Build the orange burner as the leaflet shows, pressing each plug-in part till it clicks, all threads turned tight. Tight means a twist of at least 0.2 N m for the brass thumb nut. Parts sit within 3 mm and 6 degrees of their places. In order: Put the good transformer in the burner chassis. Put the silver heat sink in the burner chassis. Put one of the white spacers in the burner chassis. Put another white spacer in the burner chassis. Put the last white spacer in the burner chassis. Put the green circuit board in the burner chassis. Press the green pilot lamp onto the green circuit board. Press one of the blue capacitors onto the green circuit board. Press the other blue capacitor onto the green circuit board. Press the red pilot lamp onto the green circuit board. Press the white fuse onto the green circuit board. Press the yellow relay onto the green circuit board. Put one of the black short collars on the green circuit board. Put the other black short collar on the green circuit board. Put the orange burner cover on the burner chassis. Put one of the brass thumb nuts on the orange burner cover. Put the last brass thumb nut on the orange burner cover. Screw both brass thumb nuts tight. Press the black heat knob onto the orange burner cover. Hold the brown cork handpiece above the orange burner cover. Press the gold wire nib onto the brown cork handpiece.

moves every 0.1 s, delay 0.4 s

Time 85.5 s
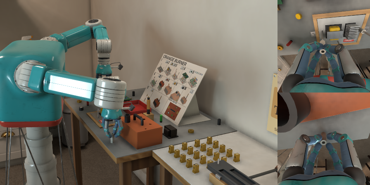C518 R473652578500600500453500412013t500488624i516500623m500515623r486500624e479584507 L456629665497600496592501460008t500508622i510500622m500486623r490500622e438561735

Rt500510494i488500493m500486493r514500492 Li475494482r525494482
Rt500518490i479500487m500477487r524500485 Li475494482r525494482
Ri479500487m500477487r524500485 Li475494482r525493483
Ri480500488r523500486 Li475493482r524493483
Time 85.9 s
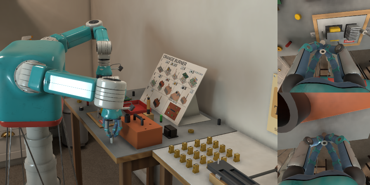C518 R473652578500600500453500412012t500489624i513500624m500514624r488500625e479584507 L456630665497600496592501461008t500508622i510500622m500486623r490500622e438562735

Li475493482r524493483
Rt500515491 Lt500488492i475493482m500532475r525493482
L499503499i475493482r525493483
L499511499t500488493i475493482r524493483
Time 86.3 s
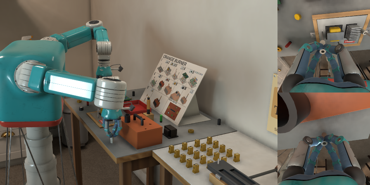C518 R473652578500600500453500412008t500491623i511500623m500513623r489500623e479584507 L456630665497600496592501460008t500508622i510500622m500486623r489500622e438562735

L499518500i475493482r524493483
L499523500i475493482r525493483
L500526500i475493482r525493483
L499527500i475493482r525493483
L499523500i475493482r524493483
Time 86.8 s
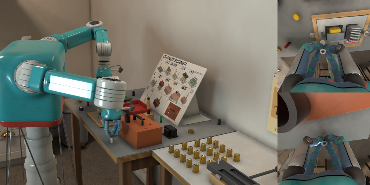C518 R473652578500600500453500412008t500491623i511500623m500513623r489500623e479584507 L456634665497600496592501460008t500508622i510500622m500486623r489500622e439565734

L499517500i475493482r525493483
L499511500i475493482r525493482
L499506500i475493482r525493482
L500503499i475493482r524493483
